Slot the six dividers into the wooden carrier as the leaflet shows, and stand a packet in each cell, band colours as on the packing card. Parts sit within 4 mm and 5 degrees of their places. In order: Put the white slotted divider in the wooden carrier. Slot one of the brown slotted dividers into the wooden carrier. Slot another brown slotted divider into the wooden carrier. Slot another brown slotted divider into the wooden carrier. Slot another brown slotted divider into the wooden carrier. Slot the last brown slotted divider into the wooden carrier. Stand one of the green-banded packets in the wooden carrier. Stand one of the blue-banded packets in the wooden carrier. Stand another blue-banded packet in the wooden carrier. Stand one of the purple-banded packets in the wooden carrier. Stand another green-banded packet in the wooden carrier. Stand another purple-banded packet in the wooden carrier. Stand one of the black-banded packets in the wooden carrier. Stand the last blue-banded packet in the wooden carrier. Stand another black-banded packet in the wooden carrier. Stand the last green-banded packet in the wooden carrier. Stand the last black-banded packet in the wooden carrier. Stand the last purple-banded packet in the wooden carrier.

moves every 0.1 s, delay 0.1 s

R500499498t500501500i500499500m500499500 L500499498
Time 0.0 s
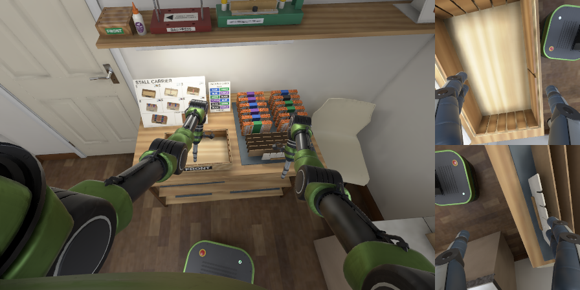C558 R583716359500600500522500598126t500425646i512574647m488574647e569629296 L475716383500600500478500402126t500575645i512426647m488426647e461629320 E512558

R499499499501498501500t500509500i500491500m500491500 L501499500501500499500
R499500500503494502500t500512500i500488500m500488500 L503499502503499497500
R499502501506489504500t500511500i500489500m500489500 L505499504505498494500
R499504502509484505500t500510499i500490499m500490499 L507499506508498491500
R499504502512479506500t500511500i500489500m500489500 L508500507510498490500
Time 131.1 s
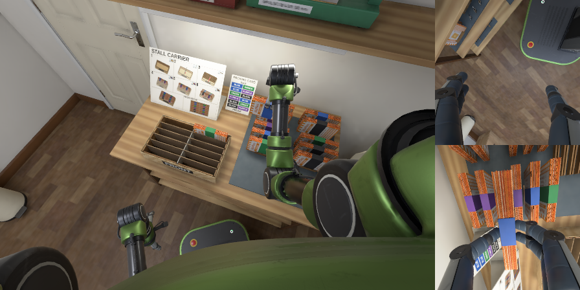C562 R557665390502600505463506407020t500482645i512519646m488519646e550649293 L429729266494598516534517408126t500575645i512426647m488426647e455647195 E485562

R430498498499500501500
R428498498499500502500
R428499498
R428499498499499501500
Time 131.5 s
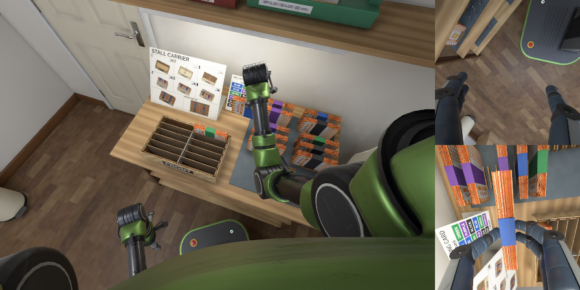C562 R535665390501600504463505407020t500482645i512519646m488519646e543648295 L429729266494598516534517408126t500575645i512426647m488426647e456647195 E485562

R428499498499499501500
R427498498
R427498498499499502500
R428498497
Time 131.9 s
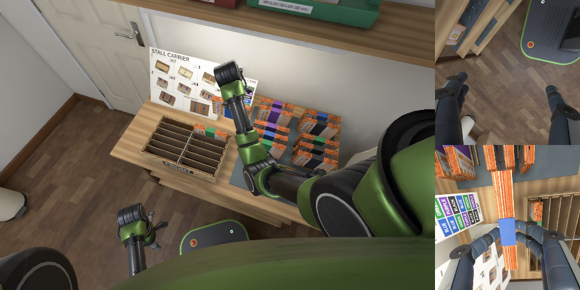C562 R512665390501600503464503407020t500482645i512519646m488519646e535646298 L429729266494598516534517408126t500575645i512426647m488426647e456647195 E485562

R428498497
R428498498499500501500
R428498498
R428498498499500501500
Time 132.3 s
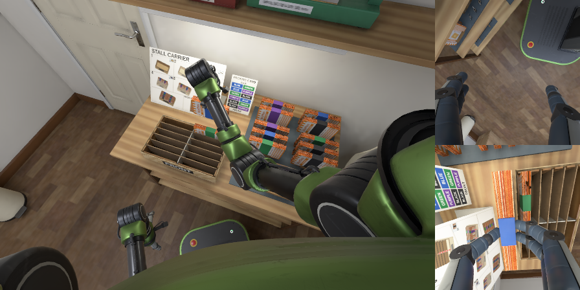C562 R489665390500600502464502407020t500482645i512519646m488519646e525641302 L429729266494598516534517408126t500575645i512426647m488426647e456647195 E485562

R429499498499499502500
R431498498
R434498498
R441498498
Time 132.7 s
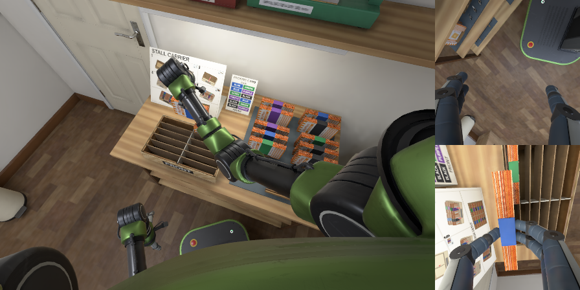C562 R466665390498600501465500406020t500482645i512519646m488519646e513634307 L429729266494598516534517408126t500575645i512426647m488426647e456647195 E485562

R451500498500500501500
R466507497500500503500
R479515497501500504500
R492521497501500505500
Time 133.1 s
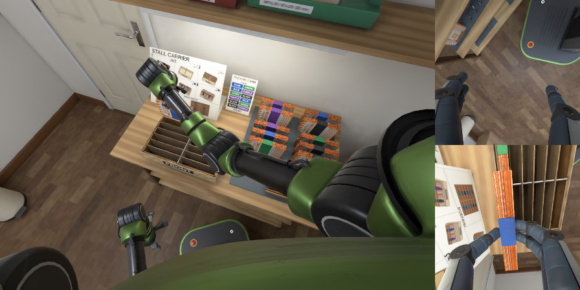C562 R451666390497600501465500406020t500482645i512519646m488519646e504626310 L430729266494598516534517408126t500575645i512426647m488426647e456647195 E485562

R499522497501500505500
R503516498
hold
R502502499501500501500
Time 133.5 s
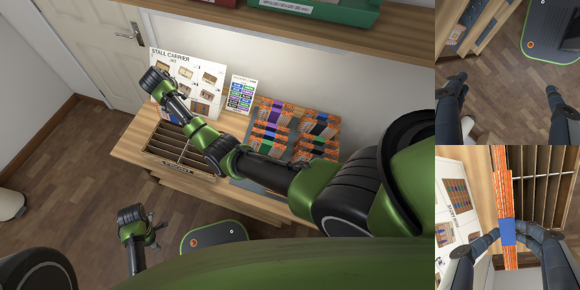C562 R449673389493600501465499406020t500482645i512519646m488519646e505628308 L429729266494598516534517408126t500575645i512426647m488426647e456647195 E485562

hold
hold
hold
hold
hold
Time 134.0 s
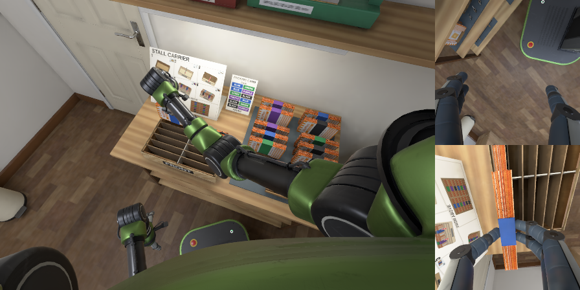C562 R450673389492600502465499406020t500482645i512519646m488519646e505629308 L430729266494598516534517408126t500575645i512426647m488426647e456647195 E485562

R502499500
hold
hold
R502499499
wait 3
R501504500
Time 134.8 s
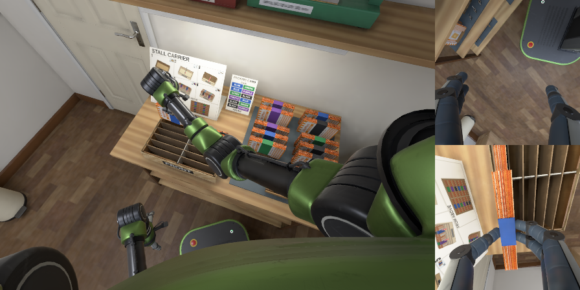C562 R450673389492600502465499406020t500482645i512519646m488519646e506629308 L429729266494598516534517408126t500575645i512426647m488426647e456647195 E485562

R501510501499499501500
R501514500
R503513499
R504512498
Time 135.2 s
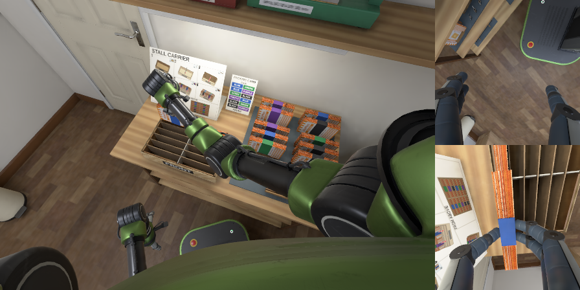C562 R450677390492600501466498406020t500482645i512519646m488519646e506629308 L429729266494598516534517408126t500575645i512426647m488426647e456647195 E485562

R504512498500500499500
R501514499499500497500
R497517500499500496500
R494521502498500495500
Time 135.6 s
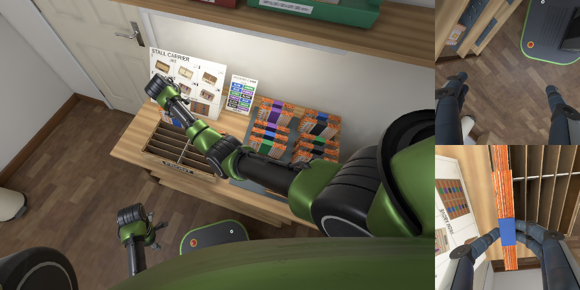C562 R451681390493600500466498406020t500482645i512519646m488519646e506629308 L429729266494598516534517408126t500575645i512426647m488426647e456647195 E485562

R494525502498500495500
R496527501499500496500
R498527500
R500524499
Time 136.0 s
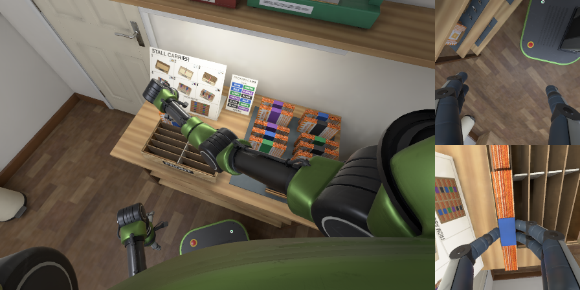C562 R449690390499600498466498406020t500482645i512519646m488519646e502624311 L430729266494598516534517408126t500575645i512426647m488426647e456647195 E485562

R501520499t500509497i500491497
R501513498
hold
R501501499
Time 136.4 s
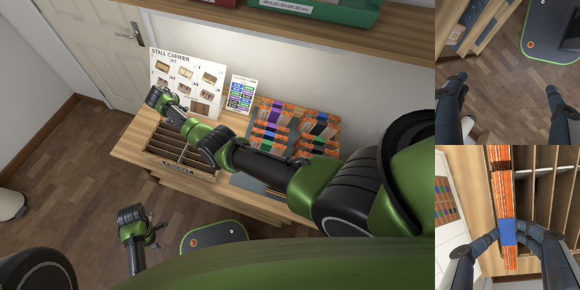C562 R449696390499600499466498406020t500481645i512519646m488519646e501622312 L429729266494598516534517408126t500575645i512426647m488426647e456647195 E485562

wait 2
Rt500505499i500496499m500495499
R501499499t500501500i500500501m500500501
R501498499t500498500i500502500m500502500
R501497499t500497500i500503500m500503500
R501494499
R501489499
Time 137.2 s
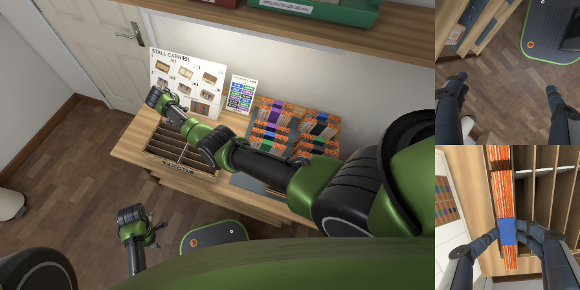C562 R449696390499600499466498406024t500479645i512521646m488520647e501622312 L429729266494598516534517408126t500575645i512426647m488426647e456647195 E485562

R501482499t500498500m500501500
R501476499m500501500
R501474499i500501500
R501476499t500499500
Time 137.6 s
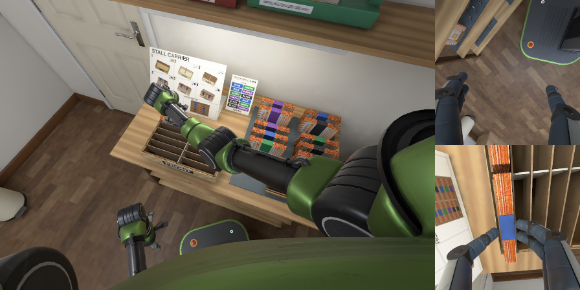C562 R449692390499600499466499406028t500477645i512522646m488522647e501623311 L429729266494598516534517408126t500575645i512426647m488426647e456647195 E485562

R501483499
R501490500
hold
hold
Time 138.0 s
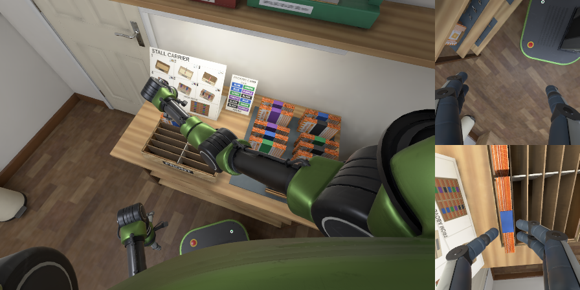C562 R449686390499600499466499406029t500476645i512523646m488523647e502624311 L429729266494598516534517408126t500575645i512426647m488426647e456647195 E485562

hold
hold
B498497499
B493489494
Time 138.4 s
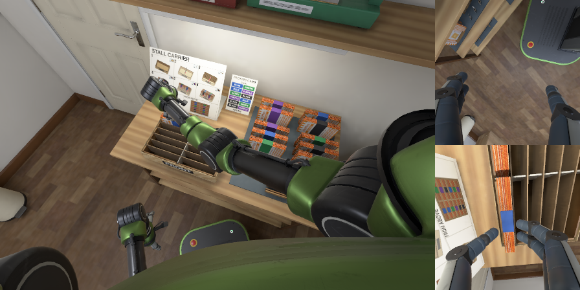C562 R449685390499600499466498406030t500476645i512523646m488523647e502624311 L430729266494598516534517408126t500575645i512426647m488426647e456647195 E485562

B486477488
B480466482
B474457478
R506498498 B470450475
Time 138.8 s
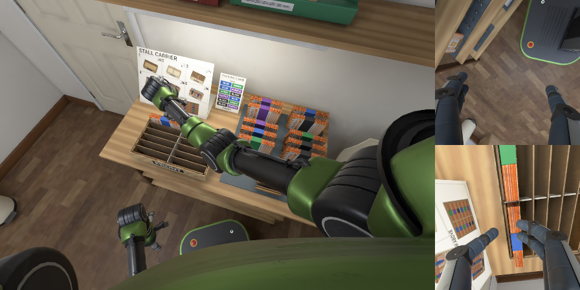C562 R450686390499600499466499406030t500476645i512523646m488523647e501624311 L431730265494599516534517408126t500575645i512426647m488426647e456646195 E485562

B468447473
B469449473
B471453475
B475459479
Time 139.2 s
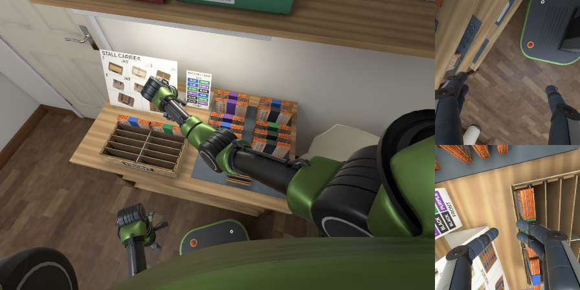C562 R448685390499600499466498406030t500476645i512523646m488523647e497624312 L429729266493598516534518408126t500575645i512426647m488426647e452647195 E485562

B481468483
B487479488
B494491495
hold
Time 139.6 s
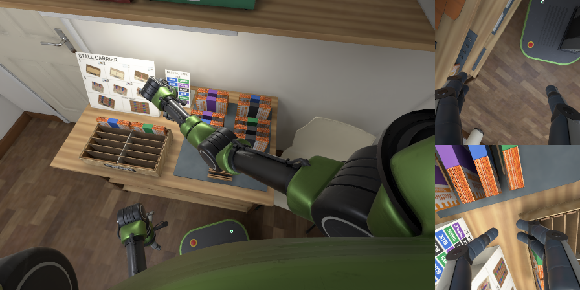C562 R447685391498600499466498406030t500476645i512523646m488523647e499624312 L428729266493598516534518408126t500575645i512426647m488426647e453647196 E485562

hold
hold
hold
hold
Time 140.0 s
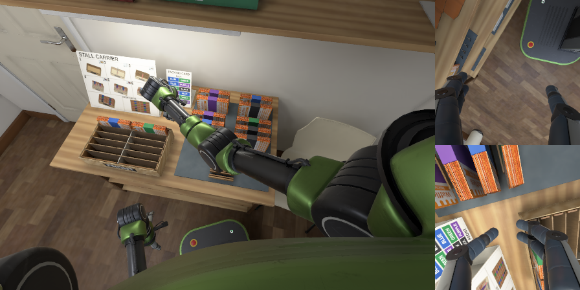C562 R449686390499600499466498406030t500476645i512523646m488523647e503624311 L430730266494599516534517408126t500575645i512426647m488426647e457647195 E485562

hold
hold
hold
hold
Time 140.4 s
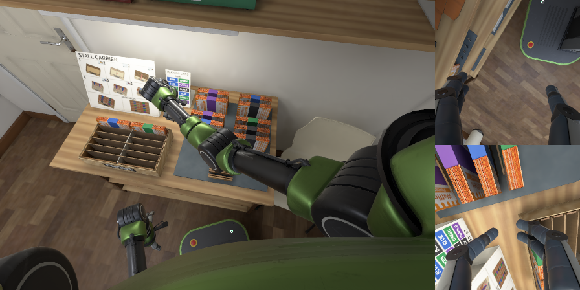C562 R448685390499600499466498406030t500476645i512523646m488523647e501624311 L429729266494598516534517408126t500575645i512426647m488426647e456647195 E485562

hold
hold
hold
R510499502
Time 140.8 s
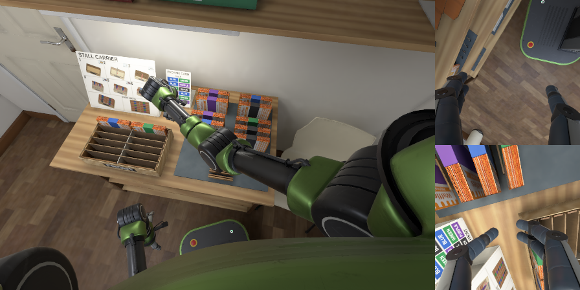C562 R449685390499600499466498406030t500476645i512523646m488523647e502624311 L430729266494598516534517408126t500575645i512426647m488426647e456647195 E485562

R520499506500499500500
R535499511
R547500515500498500500
R557500518500497500500
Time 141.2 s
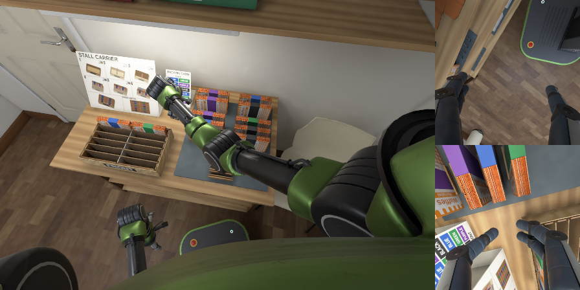C562 R455685393499600499466498406030t500476645i512523646m488523647e505626311 L430729266494598516534517408126t500575645i512426647m488426647e456647195 E485562

R565500521501497500500
R569499523501497500500
R571499523501497500500
R571499523500497500500
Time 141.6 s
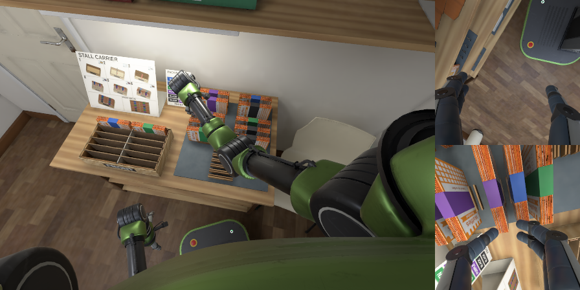C562 R475685399499600499469499405030t500476645i512523646m488523647e515633310 L429729266494598516534517408126t500575645i512426647m488426647e456647195 E485562

R571499523500497499500
R571499523500497499500
R571499524501497500500
R571499524501497500500
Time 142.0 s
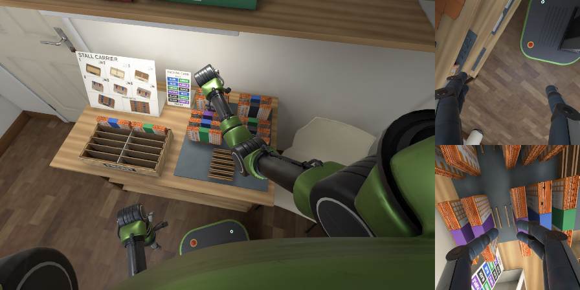C562 R497685407500600499473499404030t500476645i512523646m488523647e526636311 L429729266494598516534517408126t500575645i512426647m488426647e456647195 E485562

R571499523501496500500
R571499523
R571500523501497499500
R571499523501497499500
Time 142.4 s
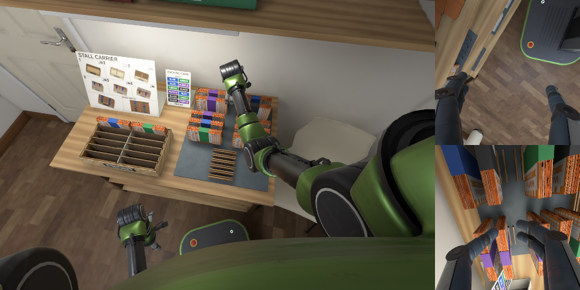C562 R520685415499600499476499403030t500476645i512523646m488523647e535637313 L429729266494598516534517408126t500575645i512426647m488426647e456647195 E485562

R569499522501497500500
R564499521501497500500
R557501519501497500500
R544506514
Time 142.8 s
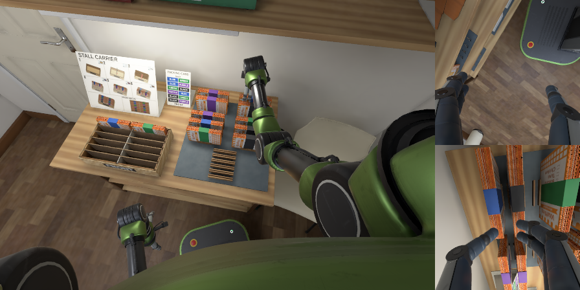C562 R541686422499600500480500402030t500476645i512523646m488523647e543635318 L429729266494598516534517408126t500575645i512426647m488426647e456647195 E485562

R531509509
R517508504
R508504502
hold
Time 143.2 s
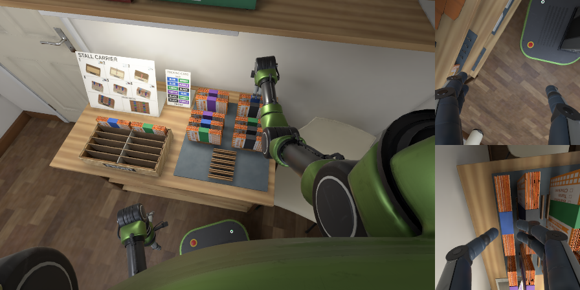C562 R551688425499600500481500402030t500476645i512523646m488523647e548632321 L429729266494598516534517408126t500575645i512426647m488426647e455647195 E485562

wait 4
R499499498
R498499498
hold
hold
